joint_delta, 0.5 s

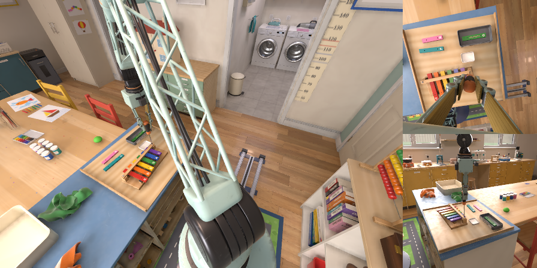R joints 32 39 108 0 32 167, 655 -386 1003, 0 0 -100, -32 -95 0, 31. Torso joints 214. Camera 17 136 1648, 32 -65 -69, -90 -44 0

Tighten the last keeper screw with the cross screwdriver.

R498496499493505492470
